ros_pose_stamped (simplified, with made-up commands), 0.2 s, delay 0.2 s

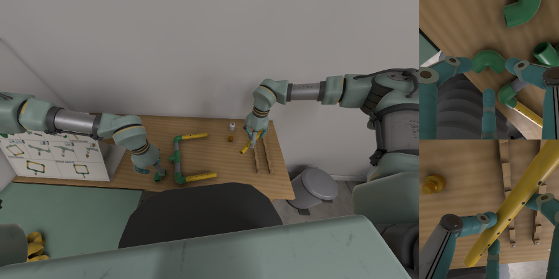R 483 -251 79, -1 1 -100, -77 -63 0, 56, tips 0 3 140, 42 31 147, -42 33 146. L 377 183 70, 0 0 -100, 97 -24 0, 47, tips 0 32 147, 27 -16 147, -27 -16 146. Base. Head -7 53. Camera 100 -9 600, 60 -7 -80, -12 -99 0
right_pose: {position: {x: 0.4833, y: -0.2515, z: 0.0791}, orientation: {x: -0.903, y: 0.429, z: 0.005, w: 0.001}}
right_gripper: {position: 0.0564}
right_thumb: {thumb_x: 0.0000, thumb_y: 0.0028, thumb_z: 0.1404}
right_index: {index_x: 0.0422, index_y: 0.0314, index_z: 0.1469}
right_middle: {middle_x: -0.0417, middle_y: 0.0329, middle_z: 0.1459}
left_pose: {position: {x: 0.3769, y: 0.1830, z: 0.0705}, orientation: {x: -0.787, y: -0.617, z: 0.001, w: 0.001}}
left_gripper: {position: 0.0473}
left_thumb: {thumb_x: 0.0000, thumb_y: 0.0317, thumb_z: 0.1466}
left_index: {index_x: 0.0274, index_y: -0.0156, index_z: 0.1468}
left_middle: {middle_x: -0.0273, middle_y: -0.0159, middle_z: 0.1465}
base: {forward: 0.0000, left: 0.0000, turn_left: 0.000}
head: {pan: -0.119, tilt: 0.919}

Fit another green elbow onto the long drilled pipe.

right_pose: {position: {x: 0.4786, y: -0.2248, z: 0.0798}, orientation: {x: -0.967, y: 0.256, z: 0.008, w: 0.000}}
right_gripper: {position: 0.0415}
right_thumb: {thumb_x: 0.0000, thumb_y: 0.0261, thumb_z: 0.1199}
right_index: {index_x: 0.0363, index_y: 0.0076, index_z: 0.1442}
right_middle: {middle_x: -0.0357, middle_y: 0.0097, middle_z: 0.1434}
left_pose: {position: {x: 0.3771, y: 0.1829, z: 0.0695}, orientation: {x: -0.788, y: -0.616, z: 0.002, w: 0.000}}
left_gripper: {position: 0.0477}
left_thumb: {thumb_x: 0.0000, thumb_y: 0.0314, thumb_z: 0.1462}
left_index: {index_x: 0.0278, index_y: -0.0157, index_z: 0.1469}
left_middle: {middle_x: -0.0276, middle_y: -0.0161, middle_z: 0.1466}
head: {pan: -0.121, tilt: 0.919}
